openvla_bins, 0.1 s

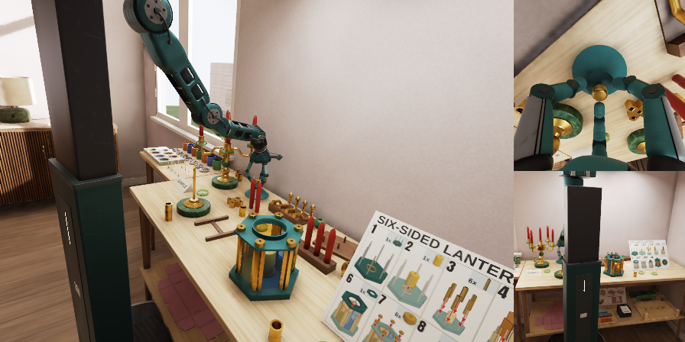R 6 43 1284, -9 94 32, -44 25 -86, 44, tips 0 -30 152, 26 15 153, -26 15 153. Base. Camera 544, 9 -94 -33

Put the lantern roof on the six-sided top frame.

128 128 128 128 128 128 76 128 128 128 128 128 128 128 128 128 128 128 128
